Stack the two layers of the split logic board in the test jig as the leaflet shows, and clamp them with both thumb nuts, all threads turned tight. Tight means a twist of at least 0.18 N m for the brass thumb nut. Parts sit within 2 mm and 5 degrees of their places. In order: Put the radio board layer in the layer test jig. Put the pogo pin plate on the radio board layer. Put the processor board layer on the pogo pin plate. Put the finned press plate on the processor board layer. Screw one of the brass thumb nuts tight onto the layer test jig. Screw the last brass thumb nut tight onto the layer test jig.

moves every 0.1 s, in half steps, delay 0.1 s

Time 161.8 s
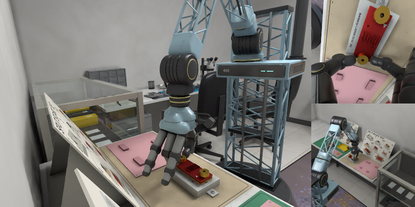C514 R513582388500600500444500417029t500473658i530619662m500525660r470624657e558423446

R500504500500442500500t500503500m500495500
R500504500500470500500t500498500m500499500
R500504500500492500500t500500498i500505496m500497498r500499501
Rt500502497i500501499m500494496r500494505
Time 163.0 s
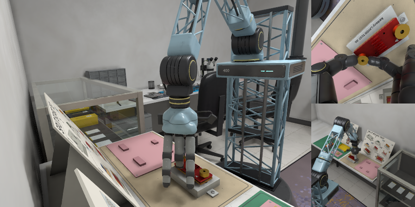C514 R513583388500600500476500403019t500477657i530609669m500519659r470608669e554424449

R502502501500596500500r500492504
R502502501498600501500i500497502r500493503
R502502499498600501500i500495503r500495502
R502502499499602498500
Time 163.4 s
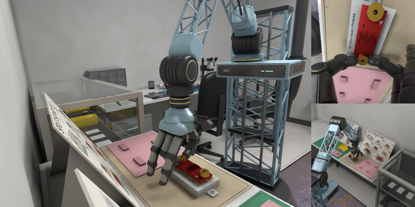C514 R513583388500600500420500440019t500477657i530607671m500519659r470598675e562424443

R502502499500602500500i500498501r500498501
R502502499500600500500t500505498i500499501
R503502497500600500500
R501502498500602500500i500500499
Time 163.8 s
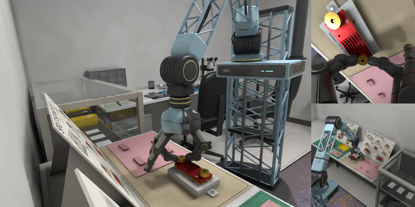C514 R513583388500600500401500513019t500477658i530604673m500519659r470595676e570425436

R501502498500600500500i500504497
R501502496500598500500i500503498
R501502496500598500500i500497502
R501504496500596500500i500495502e549524466
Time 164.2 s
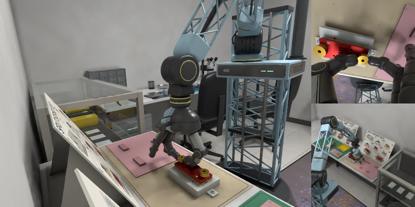C514 R514583388501600500438500579019t500477657i530606671m500519660r470595676e579428430

R499504496500592500500i500497501
R499502496502580499500i500498501
R497502497502562501500t500503498i500498501m500492497
R497502497501534502500t500501499i500499501m500497499
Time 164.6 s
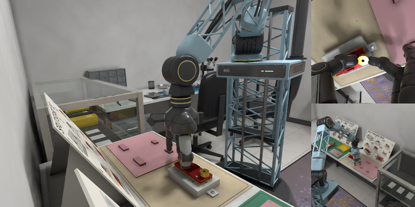C514 R514583388501600500502500600019t500477657i530601673m500520660r470595676e588432424

R498502499500508500500t500499500m500499500
R498500499500476500500m500500499
R498500501501448502500t500499500m500500499
R498500501502424501500t500498500m500500499
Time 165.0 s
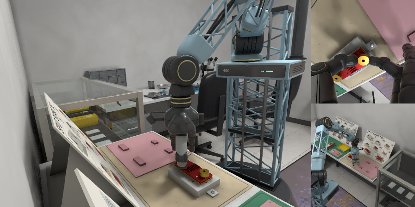C514 R514583387500600500511500599022t500477657i530600674m500522660r470595676e590433423

R499498502502410499500t500496500i500500499m500502500
R499498502500404500500t500494501i500508495m500505500r500510495
R499500502500402500500t500496501i500515491r500519489
R500502500500400500500t500498500i500516490r500520488
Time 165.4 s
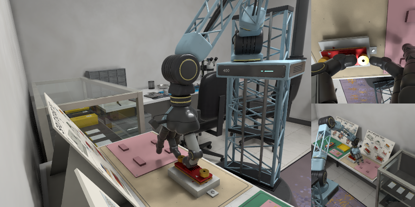C514 R513582388500600500449500586028t500473658i530602673m500524660r470597675e582429428

R500502500500400500500i500513490m500501500r500518488
R499502502500400500500i500506495r500511492
R498502501500398500500i500505496m500499500r500507494
R498502501500398500500i500504497
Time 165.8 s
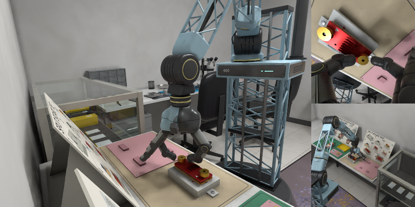C514 R513582388500600500404500527033t500471657i530616664m500527660r470621661e573425435

R498502501501400502500i500505496r500503498
R498502501501400502500i500505495
R500502500502398499500t500501500m500499500
R498504499502398499500t500504500m500496500
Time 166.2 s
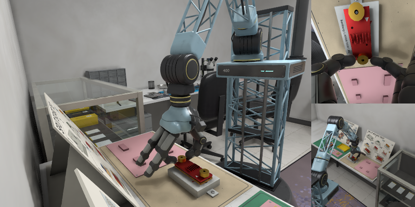C514 R513582388499600500413499451032t500471657i530621660m500526660r470625657e564423442

R498504499500402500500t500505500m500495500
R499504498500416500500m500495500
R500506500500434500500t500503500m500495500
R500506500500462500500t500498500m500499500
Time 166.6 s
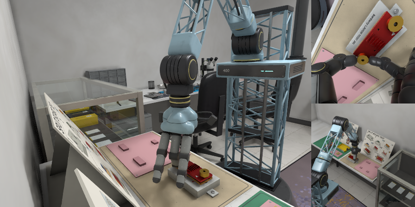C514 R513582388500600500469500405024t500475658i530619662m500522660r470625657e555424448

R500504500500486500500t500500499i500505496m500497498r500499501
Rt500502499i500501499m500494497r500494505
Rt500505498i500496503m500491496r500493506
R500502500500504500500t500504498i500493506r500492506
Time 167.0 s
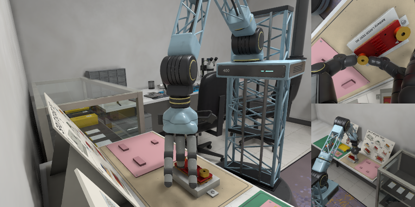C514 R513583387499600500486500401022t500475657i530620661m500520659r470623659e553424450

R501502502500522500500t500505498i500494505m500491496r500492506
R501502502499544498500i500496503m500491496r500492506
R502502501499570498500i500496503r500492505
R502502501500592500500r500492505
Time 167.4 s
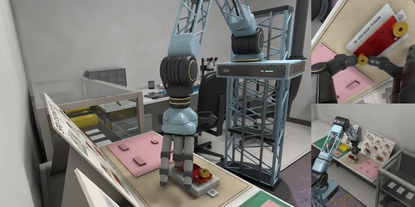C514 R513583388500600500470500405019t500477657i530611668m500519659r470613666e554424448

R502502501500602500500i500498501r500492505
R502502501500602500500r500492505
R502502501500602500500r500492504
R504502499500602500500i500497502
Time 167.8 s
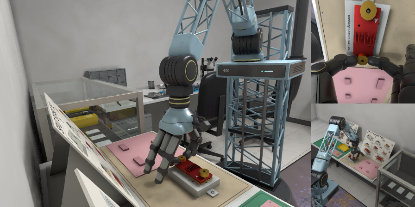C514 R513583388500600500414500450019t500477657i530608670m500519659r470603673e563424442

R504502499500602500500i500495503r500496502
R504502499500602500500i500496502r500496501
R503502497500602500500
R501502498500602500500i500498501
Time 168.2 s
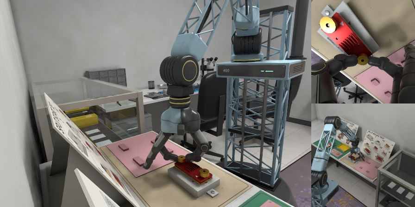C514 R513583388500600500403500526019t500477657i530603673m500519659r470596676e572426435

R501500498498600501500i500496502e551516467
R501502496500598500500
R501502496500596500500
R499502496501594502500i500497501m500490496
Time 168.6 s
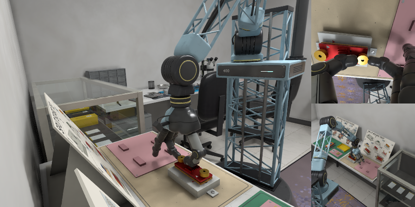C514 R514583388501600500449501586019t500477657i530600674m500519659r470594676e582429428

R499502496501584502500
R499502496500570500500
R499502496500548500500t500502499m500495498
R497502497500522500500t500499500i500501500m500499500
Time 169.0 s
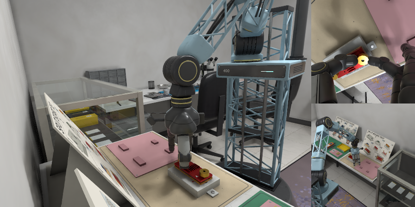C514 R514583388500600500510500599019t500477657i530597675m500519659r470594676e590433423

R498500499500492500500m500501500
R498500499502462499500t500499500i500501500
R498500501502436501500t500499500m500500499
R500498500501418502500t500498500i500502499m500501499r500502499
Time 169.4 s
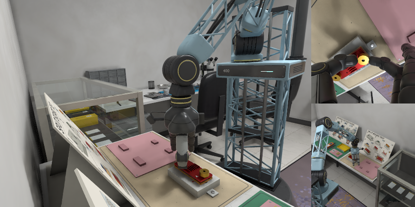C514 R514583388500600500508500600023t500476657i530598675m500522660r470594676e589433423

R501498502500408500500t500495500i500505497m500504499r500506498
R499500502500404500500i500514491m500505500r500517491
R498502501500404500500t500497501i500519488r500520489
R498500501500402500500i500516489m500501501r500519488
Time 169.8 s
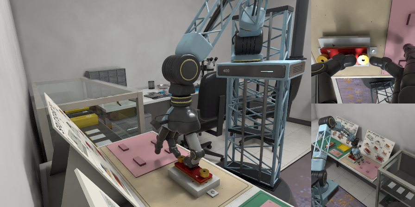C514 R514582388500600500444500583030t500472657i530604672m500525659r470602673e582428428

R501502502500402500500i500511491r500513490
R498502501500402500500r500508493
R498502501502400499500r500505496
R498502501502398499500r500505496
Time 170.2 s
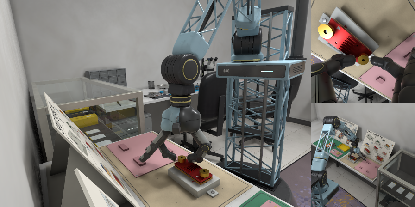C514 R513582388500600500402500522032t500471658i530618663m500527660r470619662e573425435

R500502500500398500500i500505496r500505496
R498502501500398500500
R498502501500398500500t500502500i500506494m500498500
R499504498500398500500t500505500i500504496m500495500
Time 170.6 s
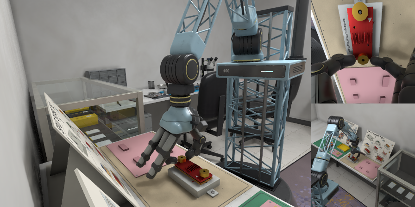C514 R513582388500600500416500446032t500471658i530620661m500526660r470624657e563424442

R499504498500404500500m500495500
R500506500500420500500t500504500m500495500
R500506500500442500500t500503500m500495500
R500504500500470500500t500503500m500500499
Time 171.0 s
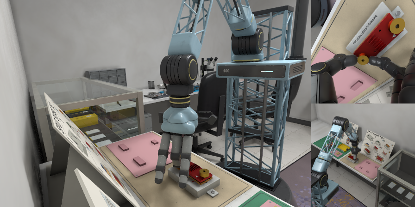C514 R513583388500600500472500404023t500475658i530620661m500522661r470625657e555424449

Rt500499499m500499499
Rt500501498i500503497m500495497r500498502
Rt500503498i500499501m500491496r500493506
Rt500504497i500495504m500489495
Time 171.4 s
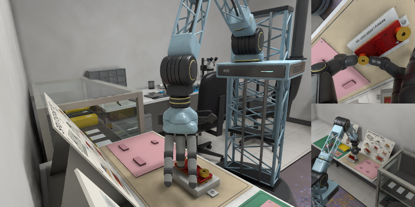C514 R513583388500600500486500401022t500476658i530620661m500521660r470625657e553424450

Rt500504498i500493505m500490496r500492506
R500502500500506500500t500506497i500494505m500487494r500492506
R501502502500526500500t500511495i500494504m500481490r500492506
R501500502500552500500t500512494i500493505m500479488r500492505
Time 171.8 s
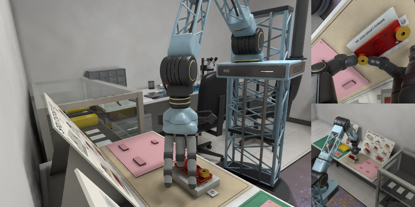C514 R513583387500600500484500401019t500477657i530613667m500519659r470615665e553424449

R501500502500578500500t500513494m500478488r500492505
R502500501500594500500i500495503r500492505
R502500501500600500500i500498501r500492505
R502500501500602500500r500493504
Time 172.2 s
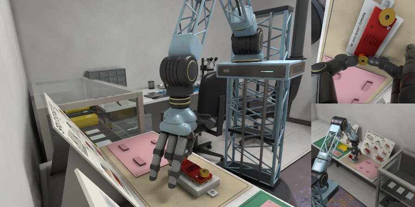C514 R513583388500600500435500424018t500478657i530606671m500519659r470605671e560424445

R502500501498602501500i500498501r500496502
R502500499498600501500
R502500499500600500500i500497502r500498501
R502502499499600498500e550512463
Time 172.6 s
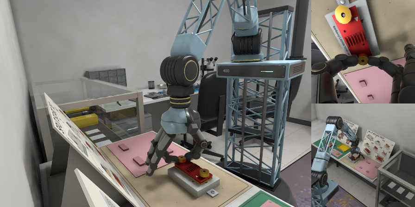C514 R513583388500600500400500491018t500478657i530604672m500519659r470599675e568425438

R503500497500600500500
R501500498500600500500
R501502498500596500500i500501499r500499500
R501502498500590500500
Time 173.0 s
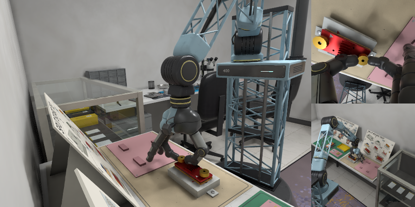C514 R513583388500600500423500563018t500478657i530602674m500519660r470598676e579428430

R501502496500582500500
R501502496500574500500i500498501m500477487r500498501
R499502496500564500500
R497502497501554502500
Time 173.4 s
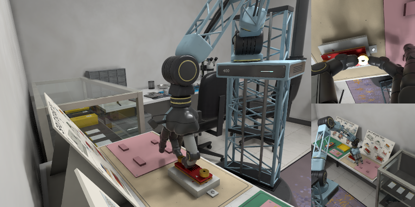C514 R514583388501600500474501597018t500478657i530603673m500519660r470596676e586431425

R493502496502544499500i500498501r500499500
R493502498500534500500
R491502498500518500500
R491500498500506500500
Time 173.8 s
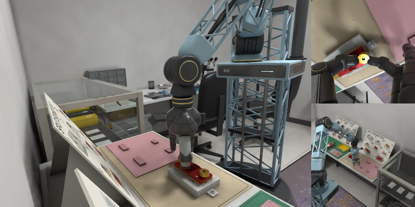C514 R515583387500600500509500600016t500479657i530600674m500519659r470594677e591433423

Ri500498501
hold
R490502501500502500500
R490502501500518500500
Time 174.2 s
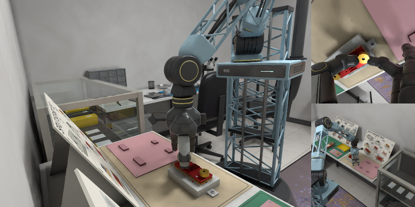C514 R515583387500600500512500599016t500479657i530599675m500519659r470594676e591433422

R489502499500532500500
R490502501500538500500
R488502501500536500500
R488502501500522500500
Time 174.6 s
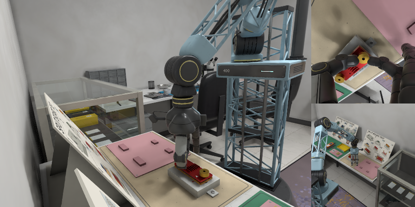C514 R515583387500600500531500595016t500479657i530598675m500519659r470594676e593435421

hold
hold
R487502504t500508496m500484492
R485500506500498500500t500502499m500495498
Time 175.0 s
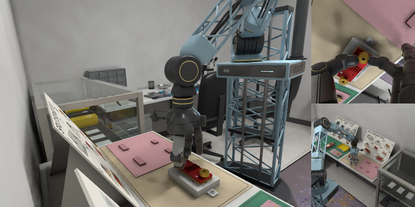C514 R515583387500600500540500592017t500479657i530598675m500519659r470594676e594436420

R485500506500478500500t500499500m500499500
R487500506500452500500m500499500
R489498505500432500500t500499500m500499500
R493498504502420499500m500499499
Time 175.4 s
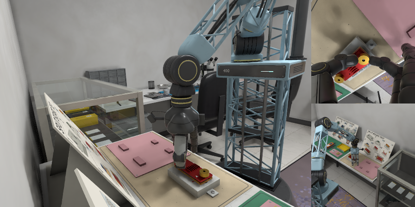C514 R513583387499600500518500598022t500477658i530598675m500522661r470594676e592434422

R497500503502416499500t500498499m500501498
R499500504500416500500t500494500i500510494m500505499r500511494
R499500504500418500500t500494500i500515491r500517491
R499502502500418500500t500500501i500525483m500498500r500528482
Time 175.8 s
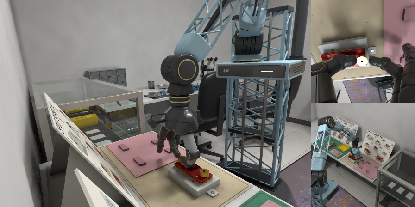C514 R513582388500600500456500590028t500473658i530603673m500524660r470600674e584430427

R500504500500418500500t500502500r500521485
R498504501500420500500
R499506502500430500500m500496501
R498506501500442500500m500496501
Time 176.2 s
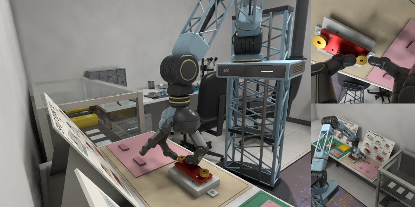C514 R513583388500600500412500548025t500473658i530624658m500521660r470624658e576427432

R500504500500468500500m500495500
R499502502500490500500m500495500
R501502502t500503499m500496498r500500501
Rt500509496i500494505m500488493r500496504
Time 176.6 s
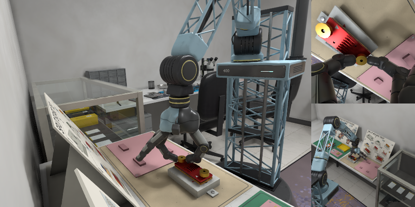C514 R512583388500600500404500528022t500472658i530624657m500518661r470624657e573426434

R500502500500506500500t500514493i500493506m500481488r500493506e507502494
R500502500500526500500t500515493i500492506m500479487r500493506e515506487
R502502499499548498500t500516493i500492506m500479488r500492506
R502500499499558498500i500492506r500492506
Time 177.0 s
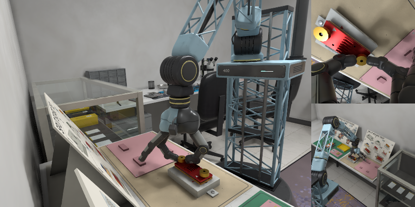C514 R513583388500600500409500541018t500475657i530617663m500516659r470618663e575426433

R502500499500554500500i500492505r500492506
R502502499500534500500i500492505r500492505
Ri500492505r500492505
Ri500492505r500492504
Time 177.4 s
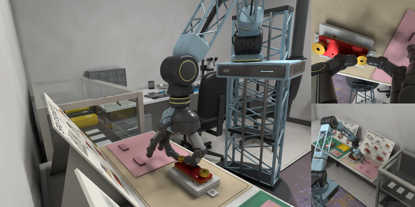C514 R513583388500600500426500567018t500475658i530607670m500516659r470608670e578428430

Ri500492504r500492504
Rt500511495m500483491r500496502
Rt500504499i500502499m500494498r500502499
Rt500499500i500506497m500499500r500505498
Rm500499500
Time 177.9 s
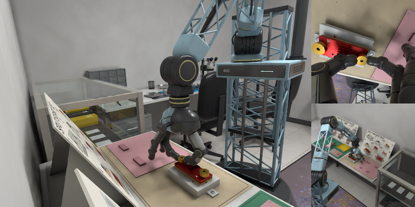C514 R513583388500600500426500567019t500475658i530599674m500517660r470601673e578428430

Rt500499499m500500499r500502499
Rt500499499
Rt500497500m500502499
Rt500493501i500507496m500508500r500507496
Rt500491502i500513491m500511500r500513491
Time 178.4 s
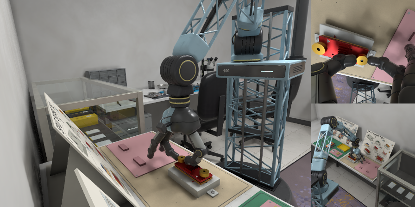C514 R513583388500600500426500567023t500473657i530604672m500519660r470605672e578428430

Rt500491502i500515490m500507500r500512491
Ri500512491r500510492
Ri500508494r500510492
R501504498t500493501i500503497m500501500
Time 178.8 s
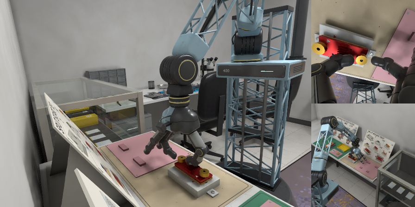C514 R513583388501600500426500567037t500468657i530621661m500528660r470616665e578428431

R501498498t500490502i500505496m500504500
R502492499t500490503m500505500r500503497
R502478499t500492503i500503497
R500462500t500500501r500503497
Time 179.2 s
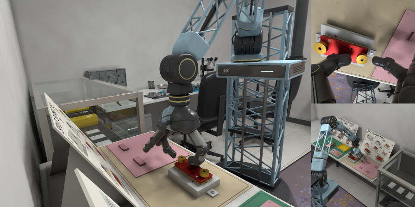C514 R513582388501600500426500567048t500460659i530624658m500531660r470622659e579427431

R504446505t500505498r500504496
R508438512t500507498
R519442522
R528452532
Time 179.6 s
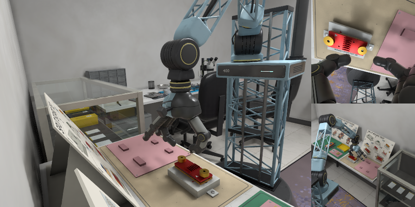C514 R514570389500600500426500567049t500461659i530625657m500533660r470622660e583419435

R526466534
R523476531
R516486520t500501500
R510492512
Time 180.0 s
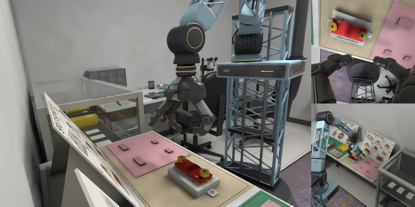C514 R519562396500600500426500567046t500464658i530625657m500533660r470622660e588409441

hold
R502502501
hold
hold
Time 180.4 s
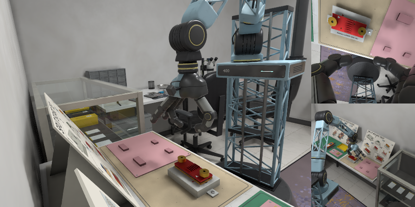C514 R521560398500600500426500567045t500465658i530625657m500533660r470622660e589408442

hold
hold
hold
hold
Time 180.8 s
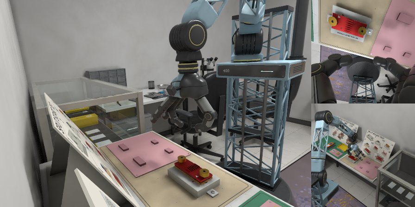C514 R521560398500600500426500567045t500465658i530625657m500533660r470622660e589408442

hold
hold
hold
hold
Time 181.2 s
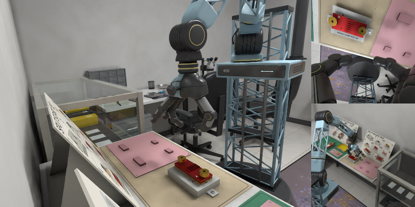C514 R521560398500600500426500567045t500465658i530625657m500533660r470622660e589408442

done
